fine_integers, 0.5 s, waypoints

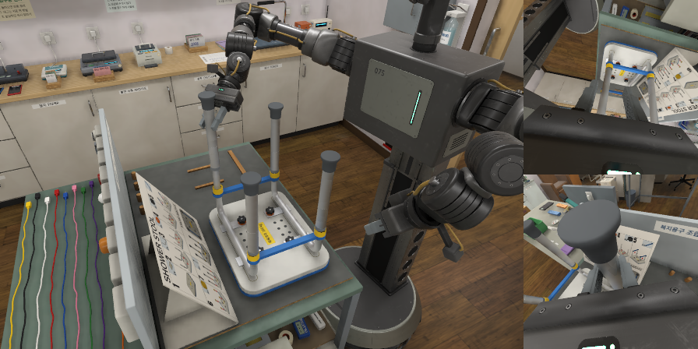R 601 -250 399, 74 44 -51, 51 -86 0, 29. L 460 270 359, -9 -57 -82, 99 -16 0, 45. Base. Camera 937 553 876, -43 -67 -61, -84 54 -1
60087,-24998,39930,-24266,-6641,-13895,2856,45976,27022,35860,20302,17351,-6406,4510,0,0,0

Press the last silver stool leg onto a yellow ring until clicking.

60066,-24963,35715,-24259,-6642,-13902,0,45963,27042,35861,20307,17355,-6397,4510,-6,-1,-2
